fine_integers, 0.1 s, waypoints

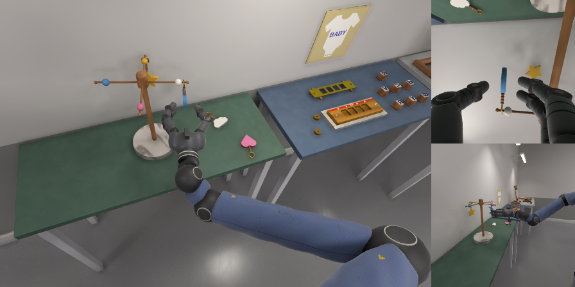R 819 -82 230, 95 31 -3, -31 95 0, 57, tips 0 -40 177, 15 39 178, -15 39 178. Base. Camera 247 -264 862, 59 7 -80, 21 -98 6
81922,-8175,22997,-2547,15874,2416,5670,0,-4021,17666,1517,3896,17830,-1517,3901,17823,0,0,0

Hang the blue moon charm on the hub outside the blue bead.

83190,-7782,22979,-2652,15935,2342,4467,0,-3370,17668,1517,3201,17832,-1517,3256,17825,-6,-5,2
